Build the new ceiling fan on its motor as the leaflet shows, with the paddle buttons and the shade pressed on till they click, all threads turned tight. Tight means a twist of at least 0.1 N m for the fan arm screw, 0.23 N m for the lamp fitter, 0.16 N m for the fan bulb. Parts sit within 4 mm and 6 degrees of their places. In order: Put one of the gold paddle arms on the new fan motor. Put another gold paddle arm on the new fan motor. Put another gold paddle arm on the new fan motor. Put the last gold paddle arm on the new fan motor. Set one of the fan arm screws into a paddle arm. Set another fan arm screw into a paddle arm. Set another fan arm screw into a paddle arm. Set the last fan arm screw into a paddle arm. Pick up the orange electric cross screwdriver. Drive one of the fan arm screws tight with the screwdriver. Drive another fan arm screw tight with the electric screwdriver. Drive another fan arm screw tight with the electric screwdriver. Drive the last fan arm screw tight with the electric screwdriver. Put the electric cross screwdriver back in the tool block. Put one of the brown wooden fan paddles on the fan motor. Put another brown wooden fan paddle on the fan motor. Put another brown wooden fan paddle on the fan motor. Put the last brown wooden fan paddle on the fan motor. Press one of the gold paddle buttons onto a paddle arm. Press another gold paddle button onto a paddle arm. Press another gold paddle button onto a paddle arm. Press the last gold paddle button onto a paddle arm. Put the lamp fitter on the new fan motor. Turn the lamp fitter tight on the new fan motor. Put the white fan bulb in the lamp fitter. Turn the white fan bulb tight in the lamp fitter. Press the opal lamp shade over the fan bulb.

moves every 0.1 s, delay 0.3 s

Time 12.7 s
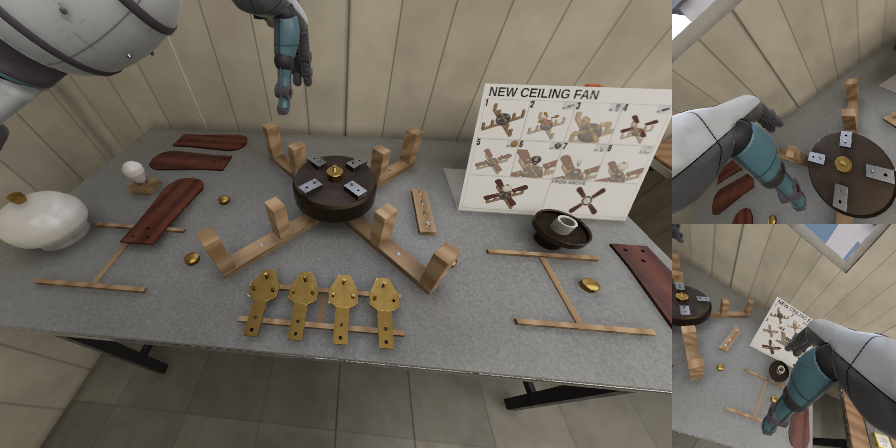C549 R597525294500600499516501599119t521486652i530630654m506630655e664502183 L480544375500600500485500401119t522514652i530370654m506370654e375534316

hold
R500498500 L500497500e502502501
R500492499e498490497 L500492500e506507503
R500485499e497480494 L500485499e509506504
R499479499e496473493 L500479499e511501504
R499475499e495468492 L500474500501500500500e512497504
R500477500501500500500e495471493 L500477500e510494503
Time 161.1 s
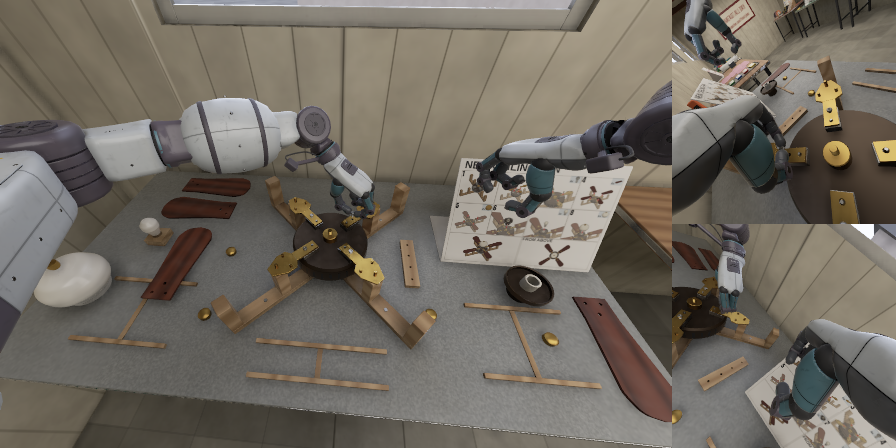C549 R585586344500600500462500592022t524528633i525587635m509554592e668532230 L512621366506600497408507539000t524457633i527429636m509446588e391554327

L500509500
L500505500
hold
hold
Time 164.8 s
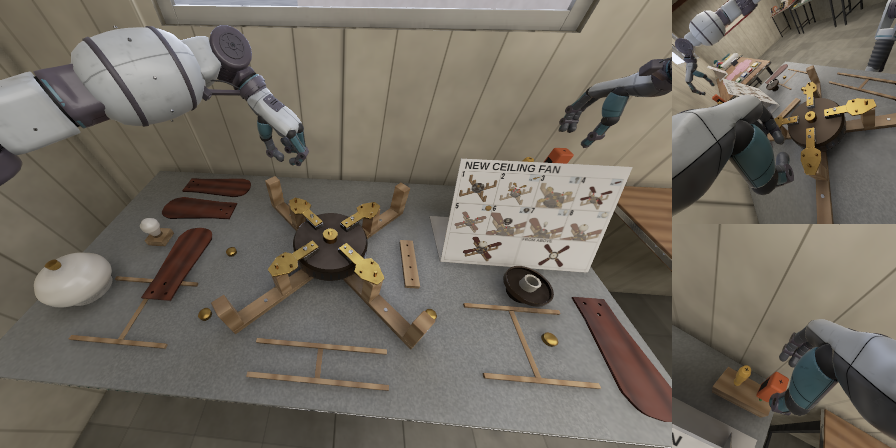C549 R669583409499600499505501600062t522517653i533599655m509599654e651531270 L465591386502600500408502539007t524461633i526422636m509446593e372540316

L498498501
hold
R500500500
hold
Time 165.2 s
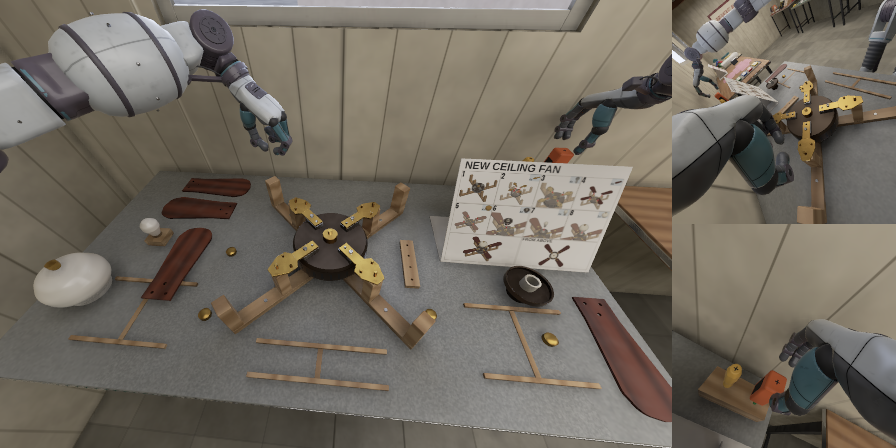C549 R672590413499600500507500600062t522517653i533599655m509599654e647535277 L458587389501600500408501539007t524461633i526422636m509446593e370538315

hold
hold
hold
R500510499
R500520498
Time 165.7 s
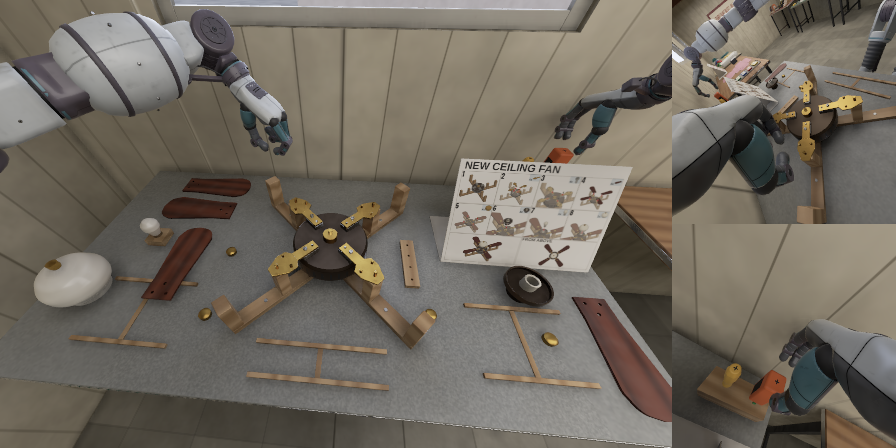C549 R672590413500600500507500600062t522517653i533599655m509599654e647535277 L458587389500600500408500539007t524461633i526422636m509446593e370538315

R500528499
R500528500
R500527500
R500523500500500499500
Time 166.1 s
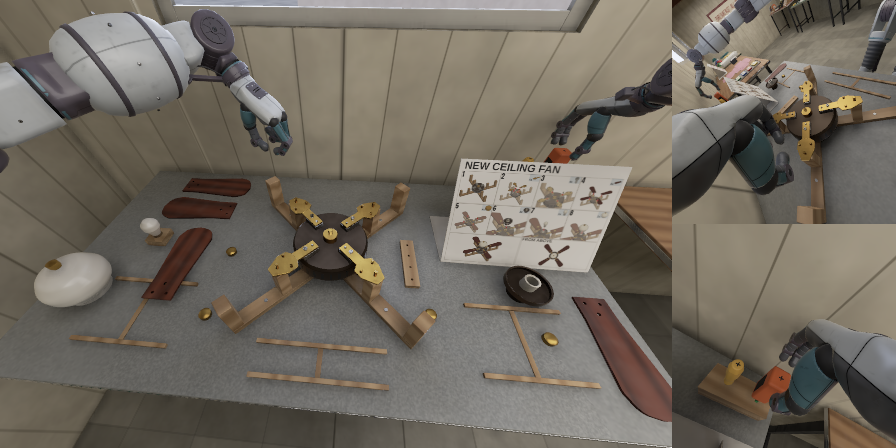C549 R672595413500600500507500600062t522517653i533599655m509599654e647537277 L458587389500600500408500539007t524461633i526422636m509446593e370538315

R500517499
R500511500
R500505500
hold
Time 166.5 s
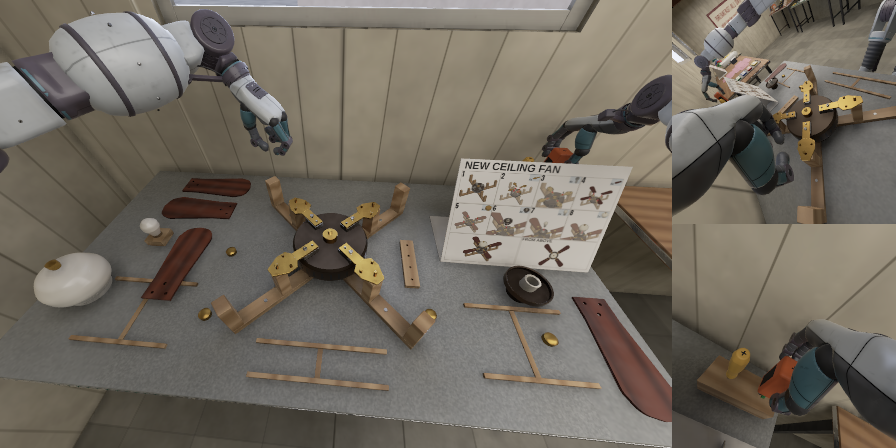C549 R672606413500600500507500600062t522517653i533599655m509599654e647542277 L458587389500600500408500539007t524461633i526422636m509446593e370538315

hold
Rt500502500i500498500m500498500
Rt500505500i500495500m500495500
Rt500509500i500492500m500492500
Rt500511500i500490500m500490500
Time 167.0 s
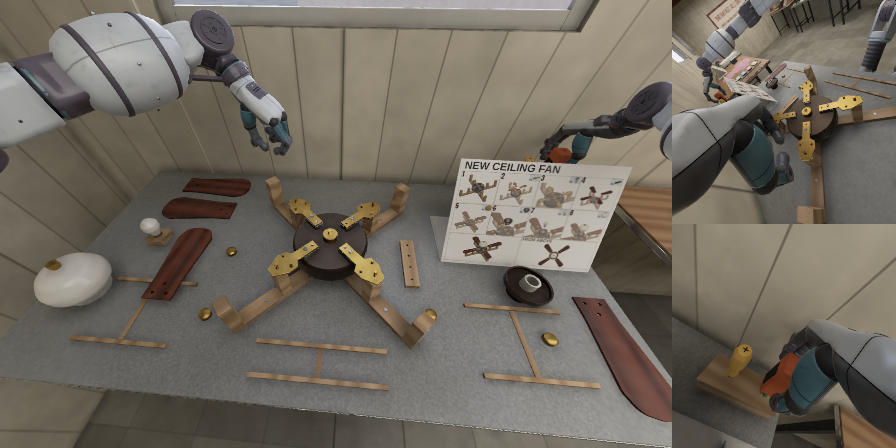C549 R672608413500600500507500600062t522517653i533599655m509599654e647544277 L458587389500600500408500539007t524461633i526422636m509446593e370538315

Rt500510500i500489500m500490500
Rt500509500i500495500m500495500
Rt500498500i501500500m500499500
Rt501510498i500495499m500495498
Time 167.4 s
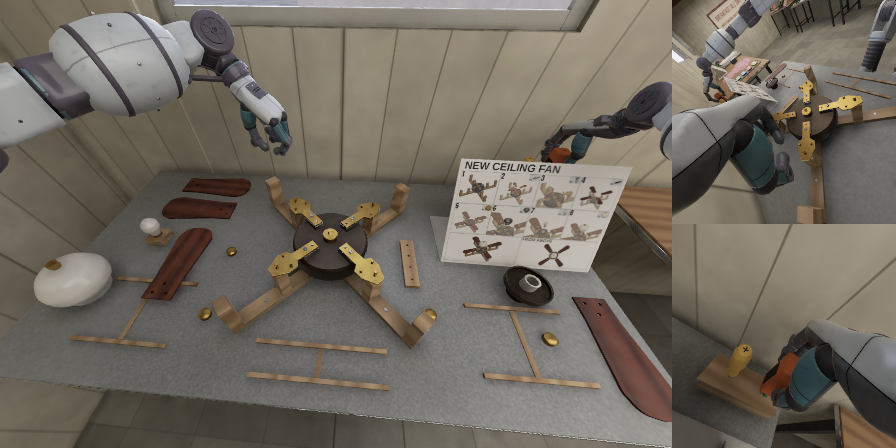C549 R672608413500600500507500600042t522527653i533589655m509589654e647544277 L458587389500600500408500539007t524461633i526422636m509446593e370538315

Rt502522494i499489497m499489496
Rt503532491i498485496m499485495
R500498500t502530491
R500491500t503531491i498483496m500484495e501492500
R500482500
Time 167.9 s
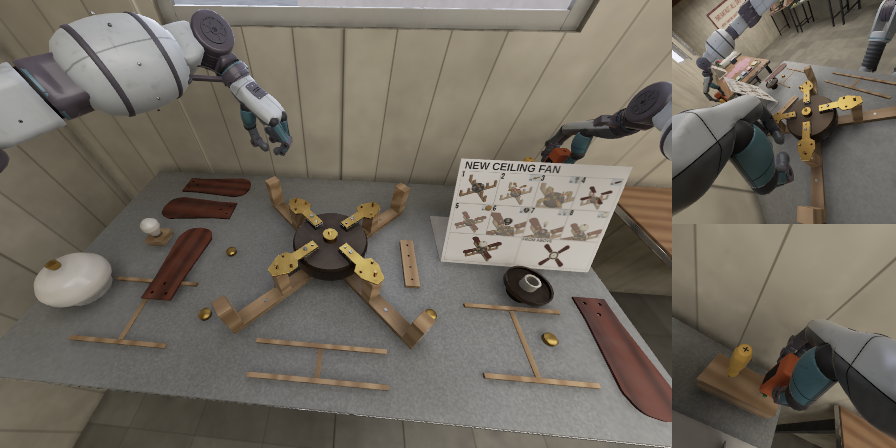C549 R672608413500600500507500600037t522529653i534586654m509586654e647544277 L458587389500600500408500539007t524461633i526422636m509446593e370538315

R500475500i498484496
R499474500t502529492i498485496m499486495
R500475500t502527492i498487496m499487495
R500476500t502525493i499487497
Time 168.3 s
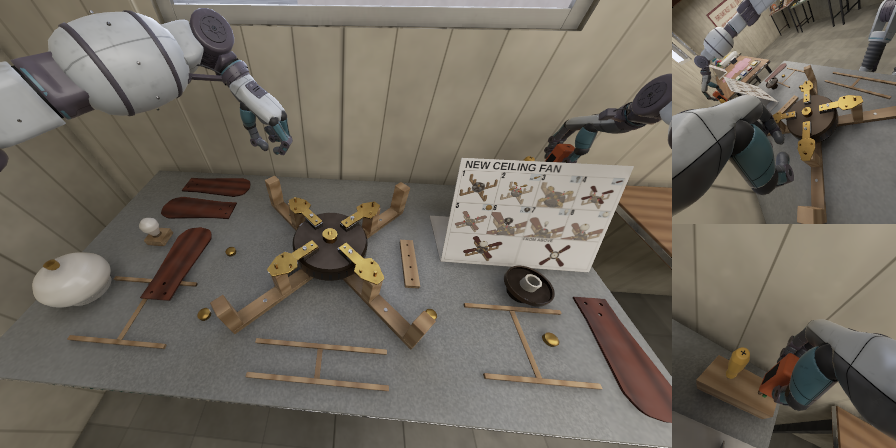C549 R672603413500600500507500600036t522529653i534585655m509585654e647541276 L458586389500600500408500539007t524461633i526422636m509446593e370538315

R500476500t502524494i499488497m499488496
R499473500
R495464498e501481498
R489454496500498500500t502523494m500489496
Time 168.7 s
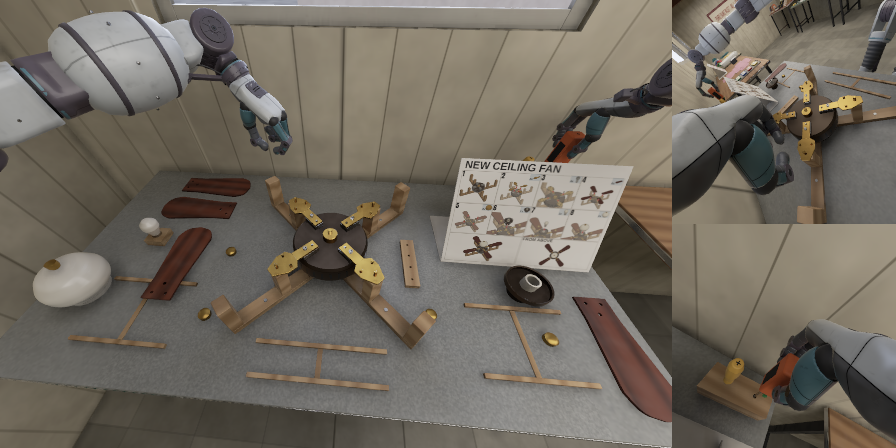C549 R672593413500600500507500600036t522529653i534585655m509585654e647537276 L458587389500600500408500539007t524461633i526422636m509446593e370538315

R480446495500496500500
R473446492499496500500
R468445491500495500500e505475491
R464448490500494501500e503477490 Le499499499
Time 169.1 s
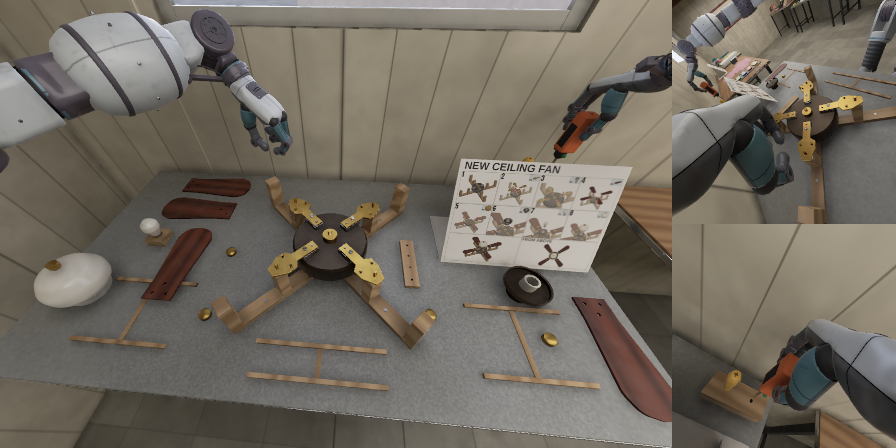C549 R669578412501600500505500600036t522529653i534585655m509585654e648531275 L458587389500600500408500539007t524461633i526422636m509446593e370538315

R457458487499492501500e503483490
R449465486500491501500e505487488
R445477484499491500500e504491490
R443476484500490500500e503490493
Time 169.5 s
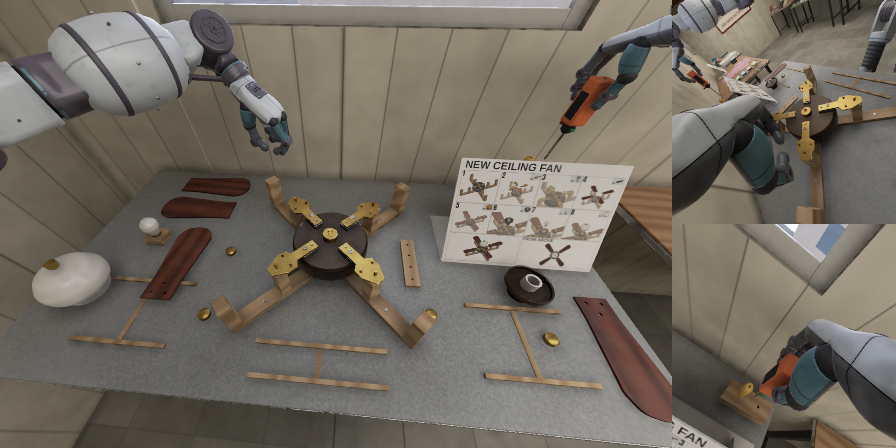C549 R655555408500600500497500600036t522529653i534585655m509585654e650521270 L458587389500600500408500539007t524461633i526422636m509446593e370538315

R443479483499490501500e502494494
R442474484500490501500e500490496
R441482483499490501500e498492500
R440489483499489501500e498496501
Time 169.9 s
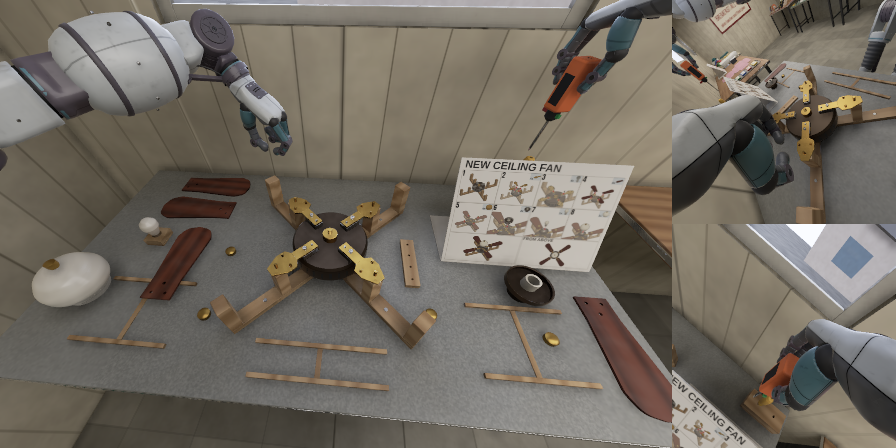C549 R632545400501600500483500599036t522529653i534585655m509585654e652516266 L458587389500600500408500539007t524461633i526422636m509446593e370538315

R439491484500489501500e497494503
R439497483499490501500e497496503
R439499482499490501500e495498508
R439500483500489501500e494497509 L500499500
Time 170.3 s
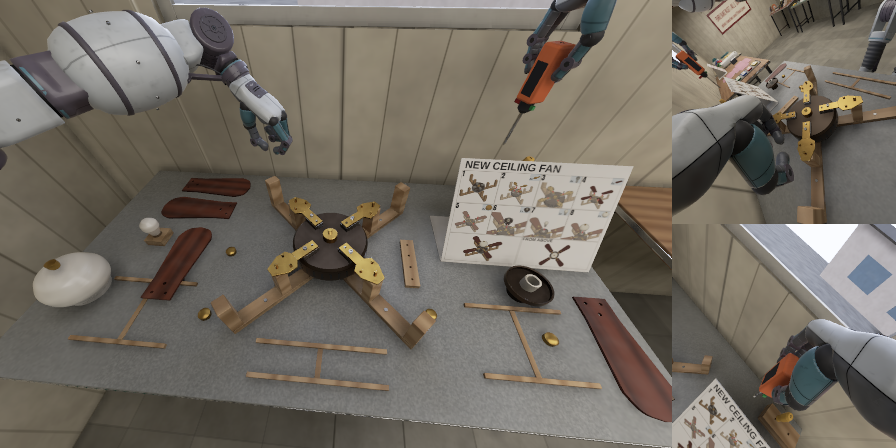C549 R607538393501600501469500595036t522529653i534585655m509585654e652513265 L458586389500600500408500539007t524461633i526422636m509446593e370537315

R440508483500489501500e494501510
R441514484499490501500e493503512
R443522484499491501500e493506513
R445525485500491501500e492506514
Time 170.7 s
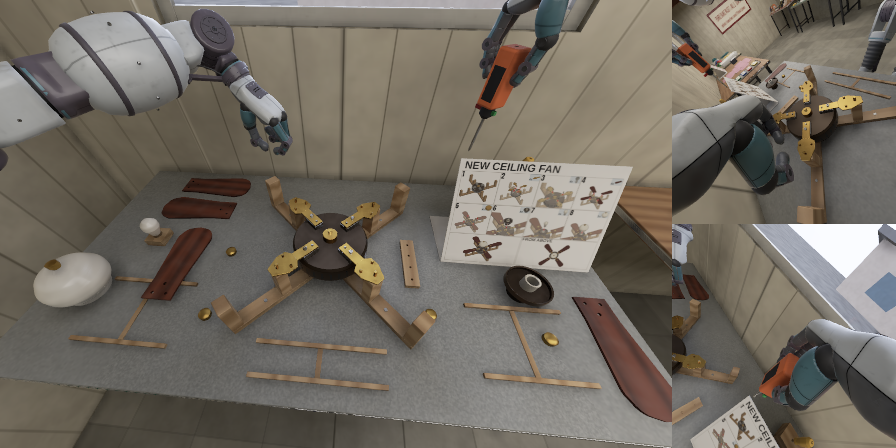C549 R581539386501600501455500589036t522529653i534585655m509585654e650512267 L458587389500600500408500539007t524461633i526422636m509446593e370537315

R445528484500490501500e491506515
R446527484500490501500e489505517
R446527484500491501500e487508520
R446528484499491501500e485507521
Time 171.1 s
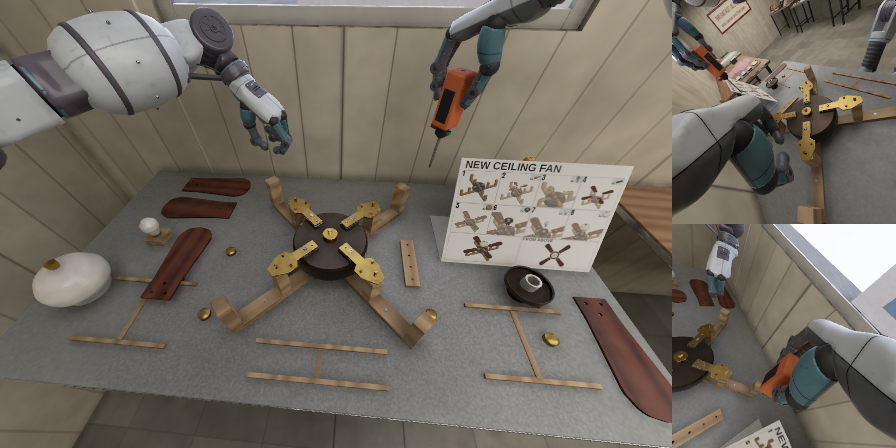C549 R557548378501600500443500582036t522529653i534585655m509585654e647513272 L458586389500600500408500539007t524461633i526422636m509446593e370537315

R446528484499491501500e483507523
R447527485500491500500e482509523
R450523486501491501500e482506521
R457526486500492501500
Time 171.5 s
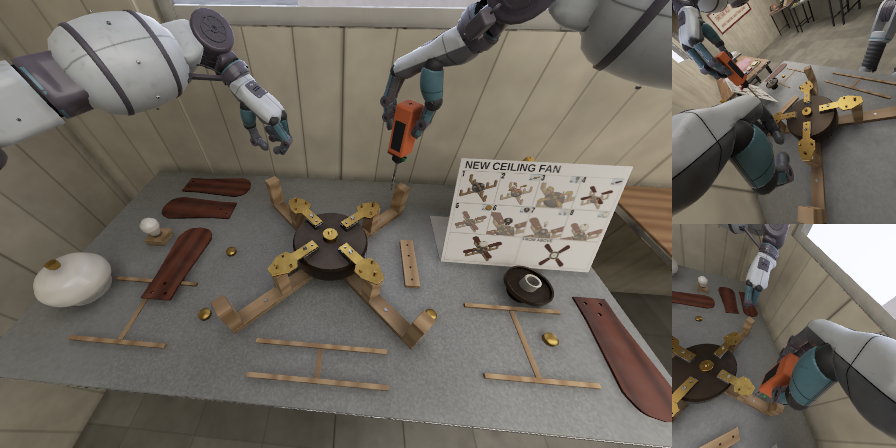C549 R534561371500600499432501573036t522529653i534585655m509585654e642515280 L458587389500600500408500539007t524461633i526422636m509446593e370537315

R468516491500495501500
R480511494500497500500
R491505497
hold
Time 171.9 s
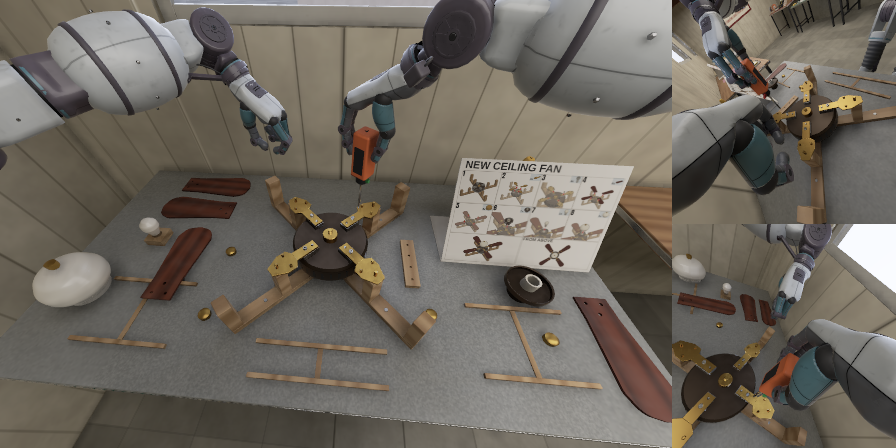C549 R514571365500600500424500565036t522529653i534585655m509585654e634519290 L458586389500600500408500539007t524461633i526422636m509446593e370537315

R500499499
hold
R500499500
hold
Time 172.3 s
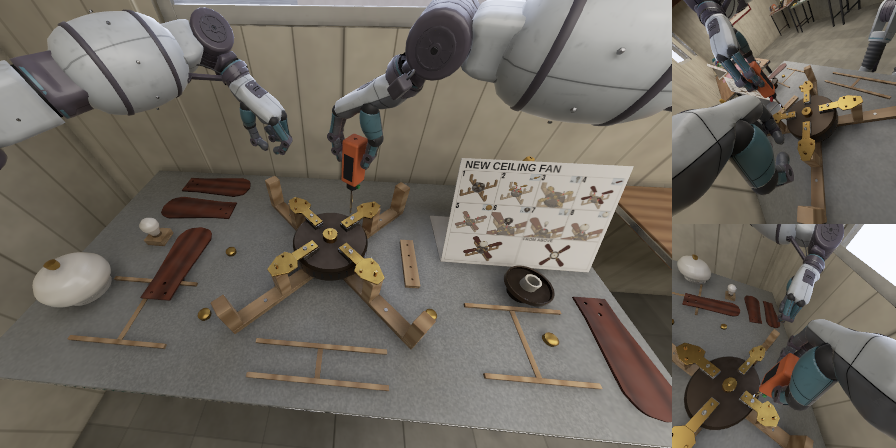C549 R510574364500600500423500563036t522529653i534585655m509585654e631520293 L458586389500600500408500539007t524461633i526422636m509446593e370537315

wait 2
R503504501
R505510502
R505512502
R503510501
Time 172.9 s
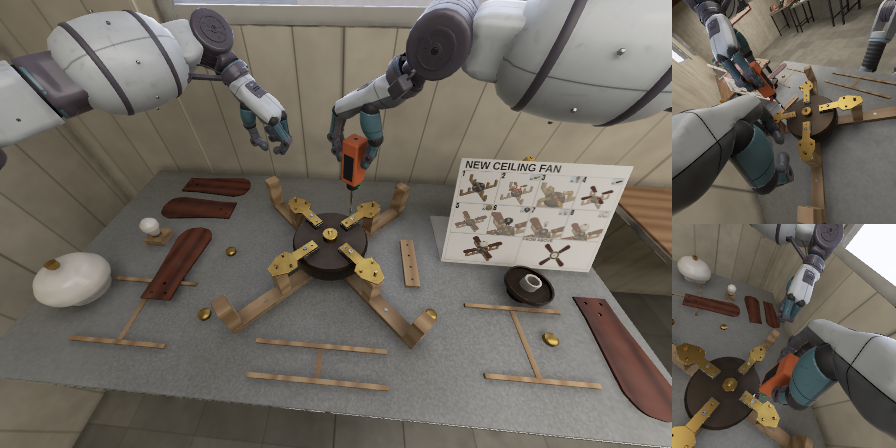C549 R510574364500600500423500563036t522529653i534585655m509585654e631521293 L458586389500600500408500539007t524461633i526422636m509446593e370537315

R501509500e500502500
R500508499e500501500
R500507499e499502501
Rt503524494m499488496e501504500
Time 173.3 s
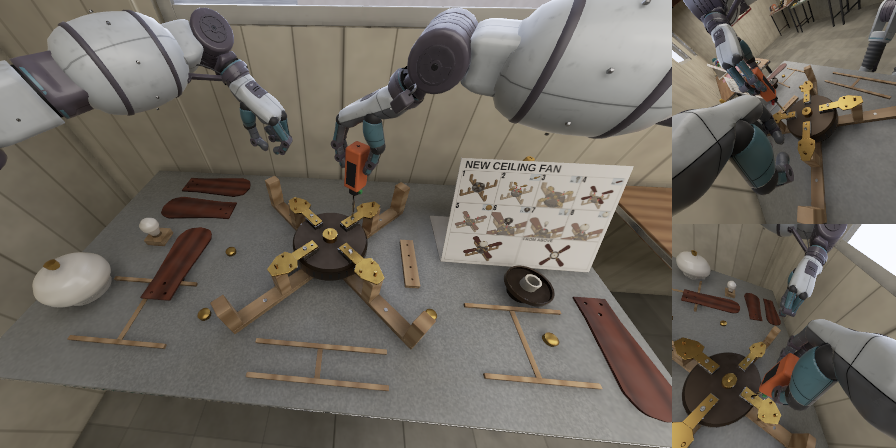C549 R512579365500600500423500563036t522529653i534585655m509585654e632523292 L458587389500600500408500539007t524461633i526422636m509446593e370537315

Rt503526493i498487497
hold
hold
R500507500
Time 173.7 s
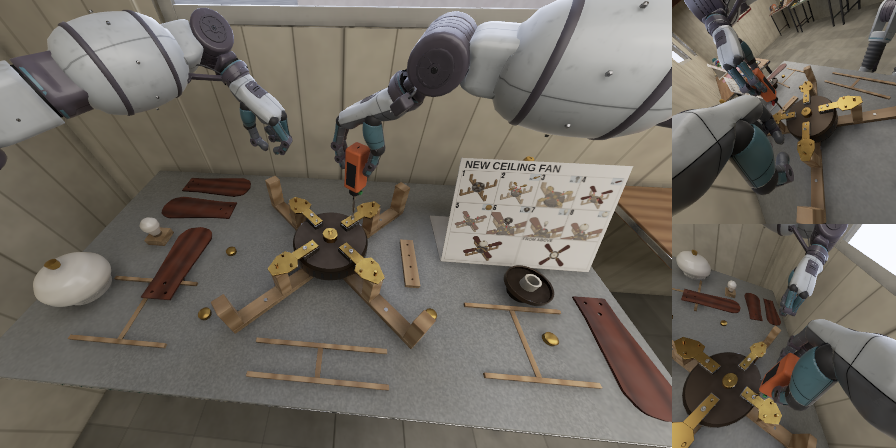C548 R512579365500600500423500563036t522529653i534585654m509585654e632523293 L458586389500600500408500539007t524461633i526422636m509446593e370537315

hold
hold
hold
hold
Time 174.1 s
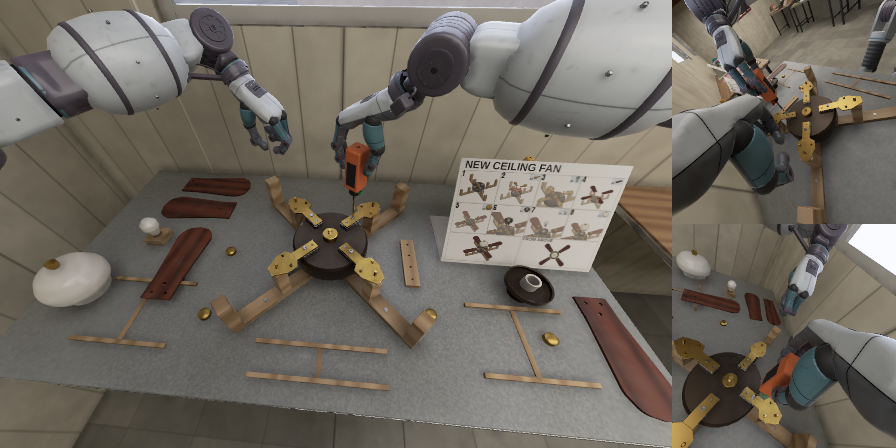C549 R512579365500600500423500563036t522529653i533585655m509585654e632523293 L458586389500600500408500539007t524461633i526422636m509446593e370537315

hold
hold
hold
hold
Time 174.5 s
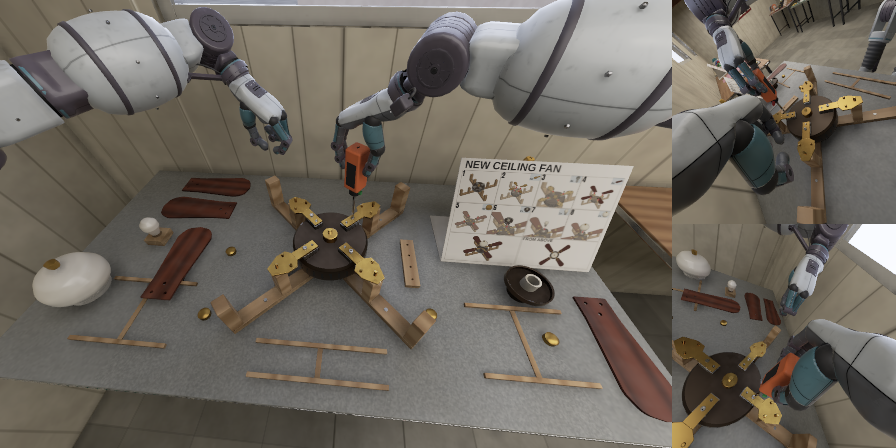C549 R512579365500600500423500563036t522529653i533585655m509585654e632523292 L458586389500600500408500539007t524461633i526422636m509446593e370537315

hold
hold
hold
R500506500
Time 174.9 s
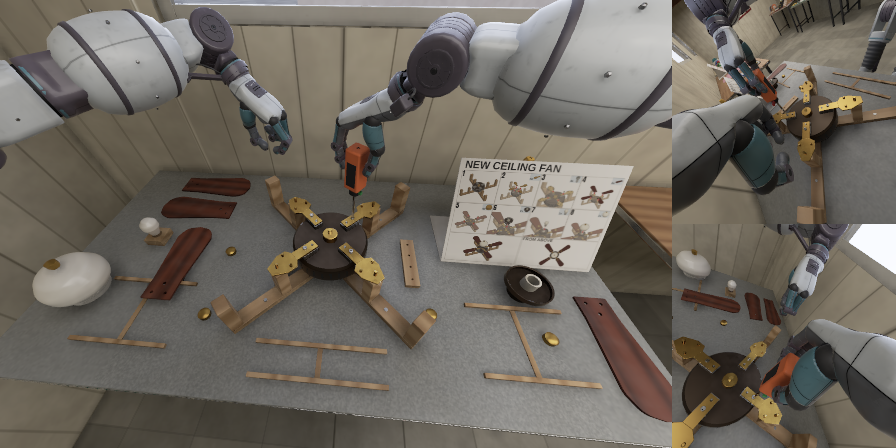C549 R512579365500600500423500563036t522529653i533585655m509585654e632523292 L458586389500600500408500539007t524461633i526422636m509446593e370537315

hold
hold
R501506501
hold
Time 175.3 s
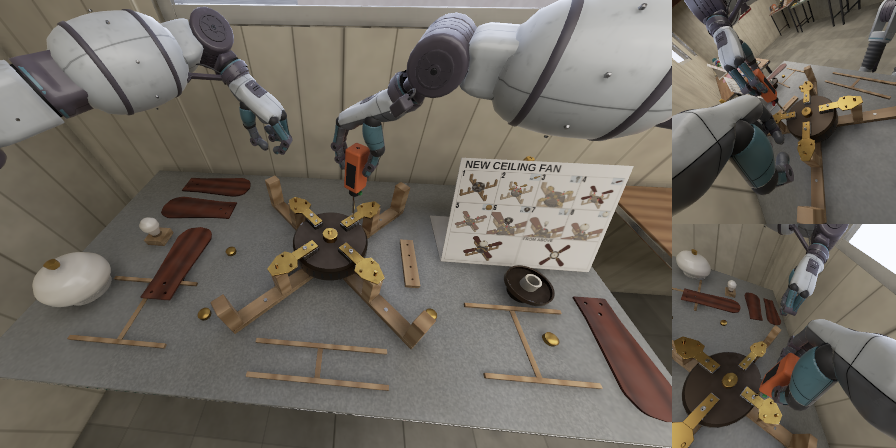C549 R512580365500600500423500563036t522529653i533585655m509585654e632523293 L458586389500600500408500539007t524461633i526422636m509446593e370537315

hold
R500506500
hold
hold
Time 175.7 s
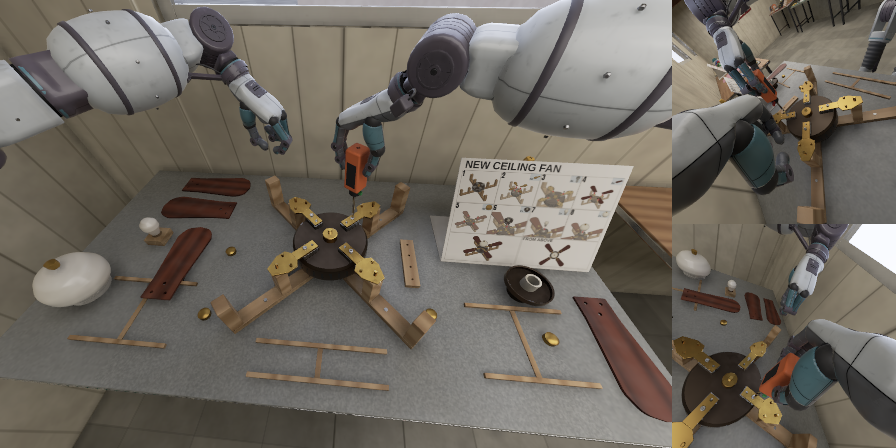C549 R512580365500600500423500563036t522529653i533585655m509585654e632524293 L458586389500600500408500539007t524461633i526422636m509446593e370537315

Rt502527493m499487496
hold
hold
hold
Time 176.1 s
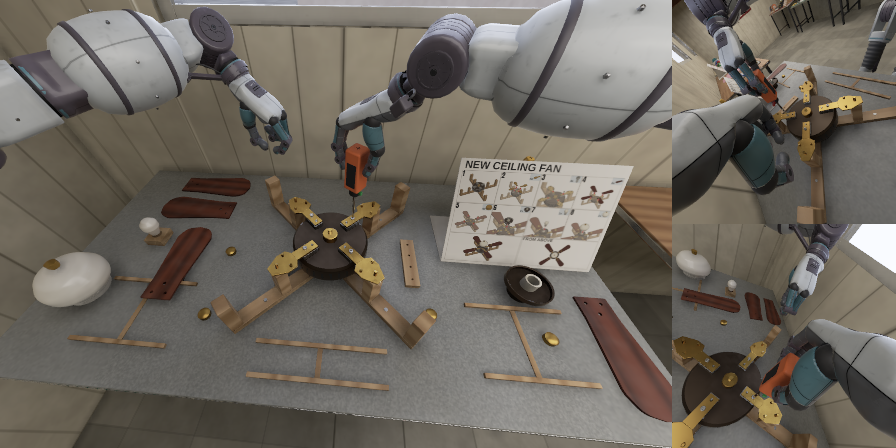C549 R512580365500600500423500563036t522529653i533585655m509585654e632524293 L458586389500600500408500539007t524461633i526422636m509446593e370537315

hold
hold
hold
hold
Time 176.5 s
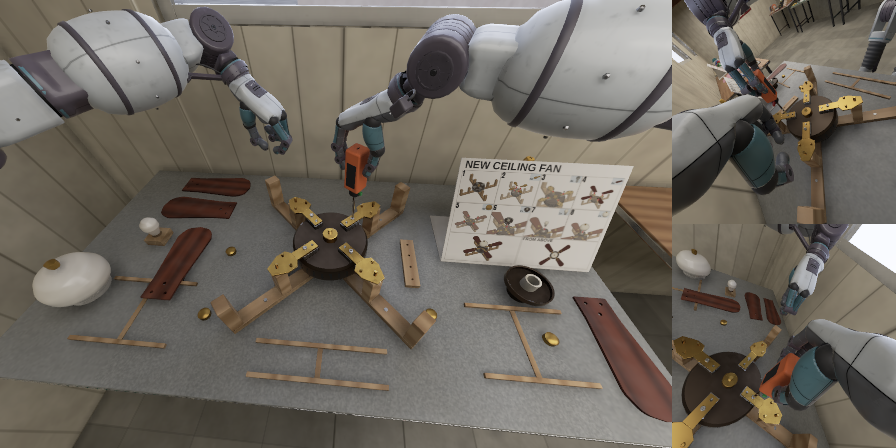C549 R512580365500600500423500563036t522529653i533585655m509585654e632524293 L458586389500600500408500539007t524461633i526422636m509446593e370537315

R500506500
hold
hold
hold
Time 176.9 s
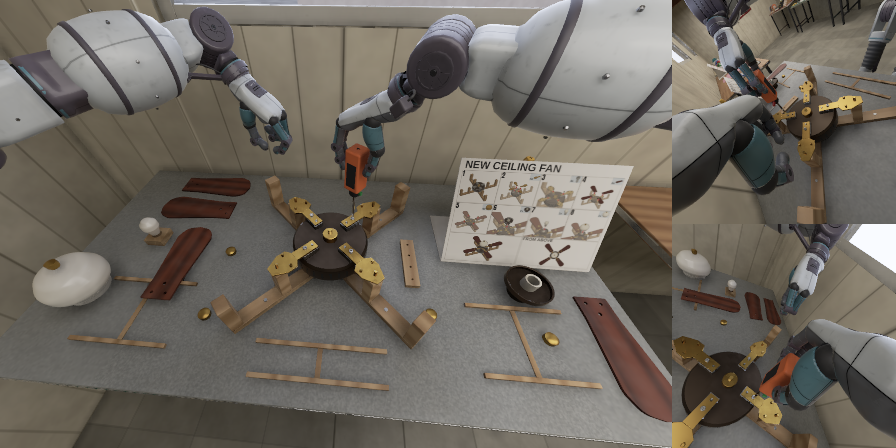C549 R512580365500600500423500563036t522529653i533585655m509585654e632524293 L458586389500600500408500539007t524461633i526422636m509446593e370537315

hold
hold
Rt507525494i499489497
hold
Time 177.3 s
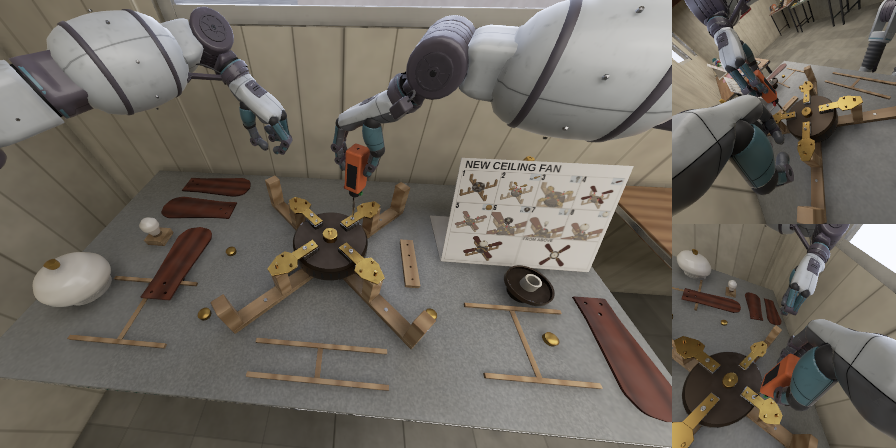C549 R512580365500600500422500563036t518529653i533584654m509586655e632524293 L458586389500600500408500539007t524461633i526422636m509446593e370537315

Rt511524494i498491497
hold
Rt516524495i498494499
Rt517525494
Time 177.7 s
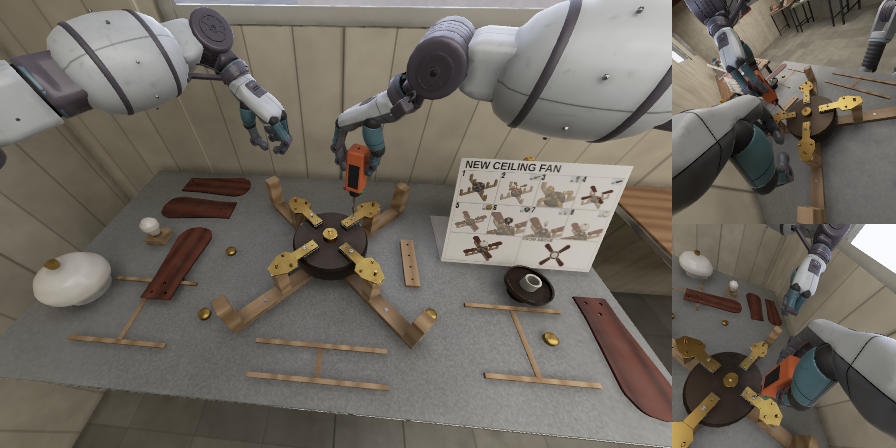C549 R512580365500600501422500562036t513529652i534582654m510587655e632524293 L458586389500600500408500539007t524461633i526422636m509446593e370537315

R502506501
Rt518526494i499493498
hold
R501506501t519525494
hold
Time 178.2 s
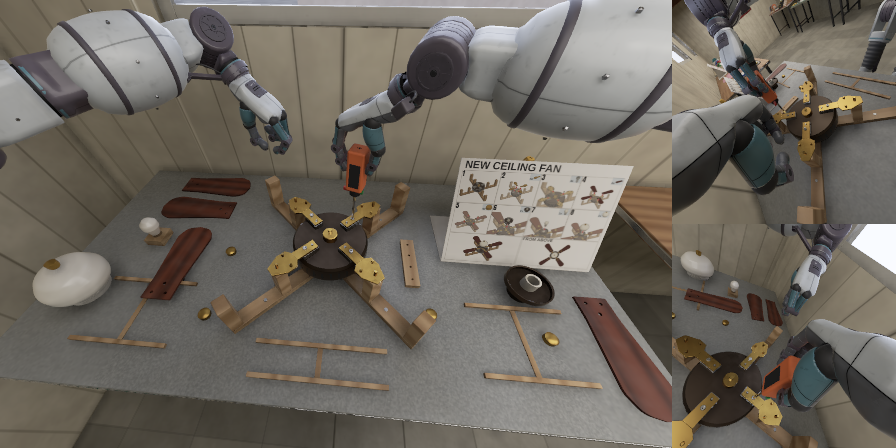C549 R512580365500600501421499561036t513528652i533582654m510587655e632524293 L458586389500600500408500539007t524461633i526422636m509446593e370537315

Rt520525494
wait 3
R501503500
R501501500499501500500
R501500501499495500500
R501500500500489500500e498504502
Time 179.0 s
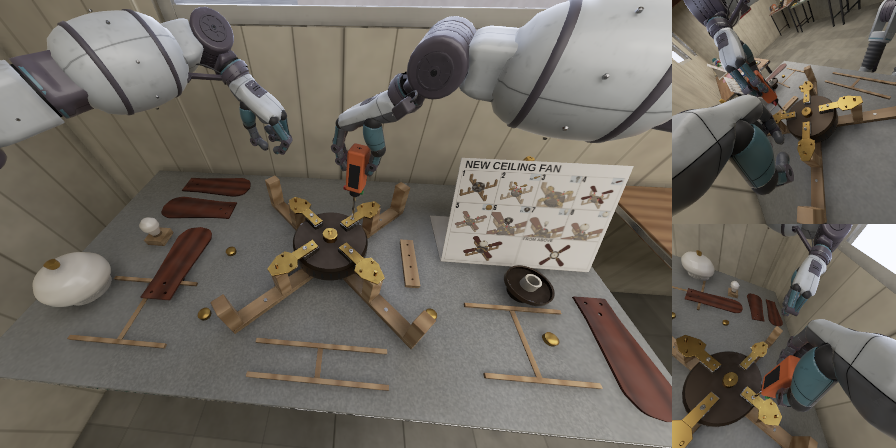C549 R512580365500600501421499561036t514528652i534582654m510587655e632524293 L458586389500600500408500539007t524461633i526422636m509446593e370537315

R500500500500485500500
R500500500500484500500i498490497m498486495
R500499500500486499500
R500498500500487499500
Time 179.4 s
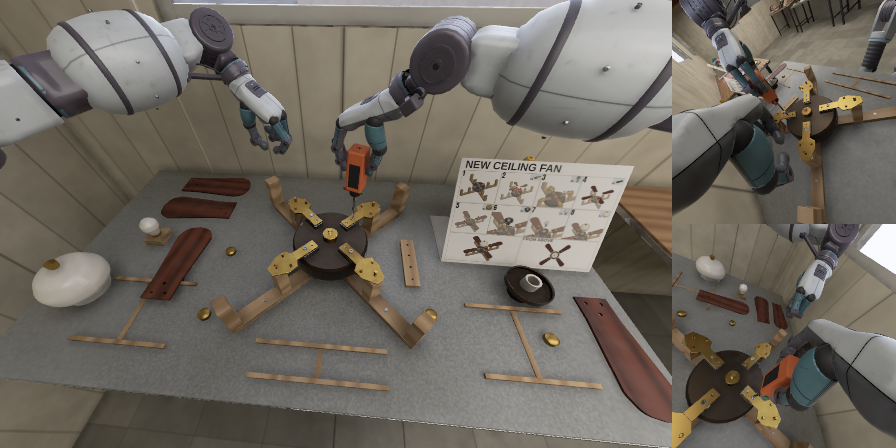C549 R512580365500600500415500552036t519528653i534583654m510587655e632526293 L458586389500600500408500539007t524461633i526422636m509446593e370537315

R500497499499489500500t508527493i498487497e496503504
R500495500499492500500t505528492i498486496 L500498500
R500490500500496500500 L499491499
R497484500500500500500t501526493i499485496m500491496 L497483499
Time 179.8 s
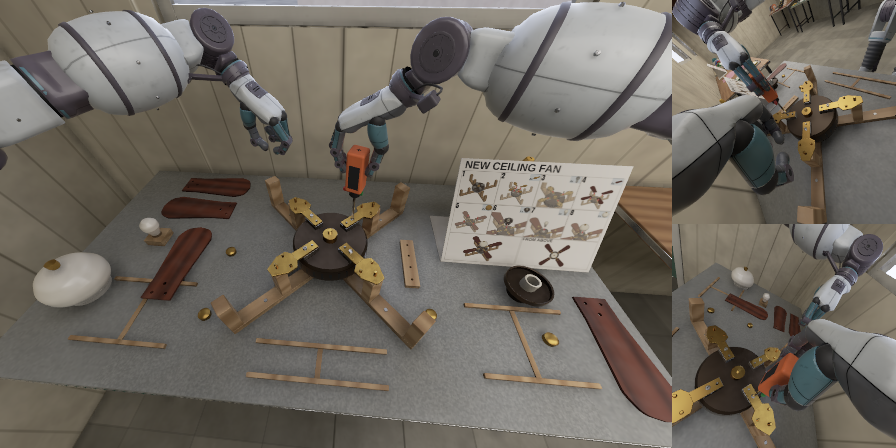C549 R512580365500600500405500530036t528528653i533585654m508583654e630531295 L458587389500600500408500539007t524461633i526422636m509446593e370537315

R487482500500506500500 L485482497500498500500
R473487501500512500500t498526493m500491497e487482509 L470486497500495500500e482493484
R458495502500518500500e479477514 L454497498500493500500e476496479
R449500503500522500500e470475519 L446507498500493500500e472502473
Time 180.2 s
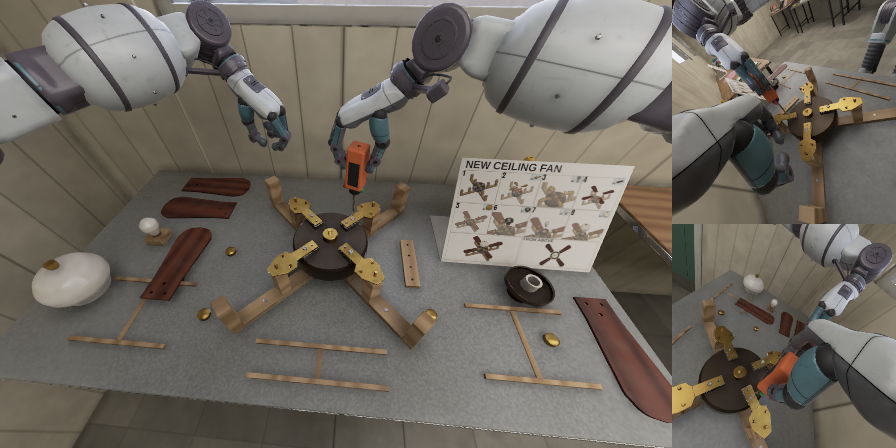C549 R512577365500600500403500523035t531529653i532586654m508582654e629530296 L457583389500600500408500539007t524461633i526422636m509446593e370536314

R452504503500521500500t498526493e470479518 L444514497500492500500e472506472
R462502503500517500500e474482516 L446511497500492500500e475504473
R474501502501512500500t497525493e479488510 L453509497500493500500e479503476
R483501501501508501500e486492507 L461507497500494500500e484502481
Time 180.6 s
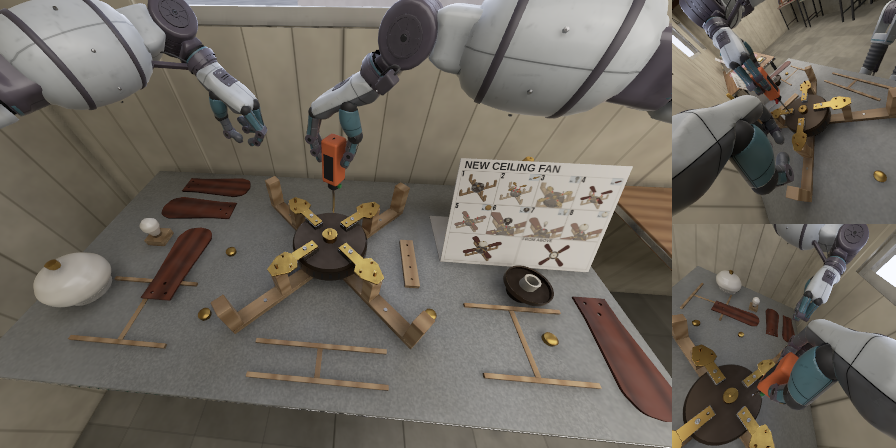C549 R496575366500600499411501546035t529529653i532586654m508583654e620521302 L440581388500600500405500531006t524461633i526422636m509446593e361535306

R492500500501504501500t498524494i499486497 L471506498500495501500
L481504499500497501500
L491502499
L497501500
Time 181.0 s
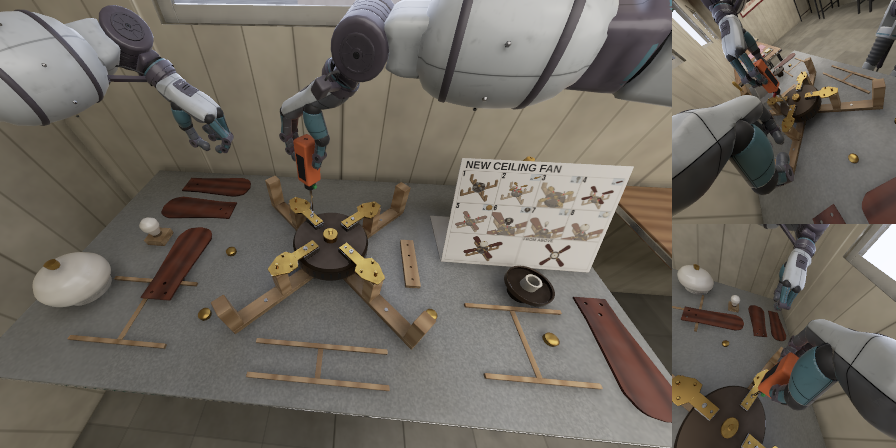C549 R484575367500600499422501562036t526529653i532586654m508584654e611516307 L420585387501600500402501521006t524461633i526422636m509446593e351537295

Rt499524494i500487497m500490496
L500500500500499500500
Rt498523494i499488497
L500500500500500500500
